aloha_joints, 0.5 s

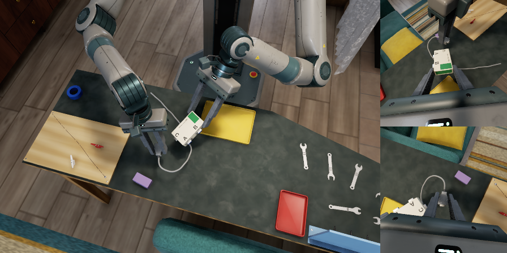R joints 69 16 -62 72 64 -87 35, 758 -47 89, 17 21 -96, 24 -96 -16, 30. L joints 46 21 -43 119 37 -100 -154, 633 54 134, 49 -28 -82, -55 -83 -5, 59. Torso joints 666. Camera 1043 179 900, -43 -16 -89, -28 96 -4
[0.799, 0.370, -0.757, 2.079, 0.652, -1.738, -2.688, 0.46, 1.197, 0.274, -1.084, 1.258, 1.110, -1.524, 0.617, 0.23, 0.666]

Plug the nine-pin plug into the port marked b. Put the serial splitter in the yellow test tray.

[0.973, 0.424, -0.876, 2.042, 0.962, -1.713, -2.712, 0.38, 1.215, 0.173, -1.017, 1.154, 1.307, -1.520, 0.313, 0.01, 0.666]
